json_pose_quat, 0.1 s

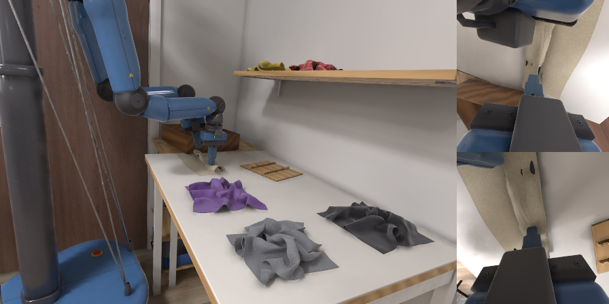R 477 -169 23, 0 0 -100, 99 -15 0, 0. L 476 -48 64, 29 -4 -96, -95 14 -29, 0. Base. Camera -46 -1047 336, 55 80 -25, 83 -54 8
{"right": {"position": [0.477, -0.169, 0.023], "rotation": [0.001, -0.757, -0.654, 0.001], "gripper": 0.000}, "left": {"position": [0.476, -0.048, 0.064], "rotation": [0.097, -0.648, 0.748, -0.109], "gripper": 0.000}, "base": [0.000, 0.000, 0.000]}

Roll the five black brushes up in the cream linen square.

{"right": {"position": [0.477, -0.169, 0.021]}, "left": {"position": [0.485, -0.054, 0.058], "rotation": [0.051, -0.653, 0.754, -0.055], "gripper": 0.001}}
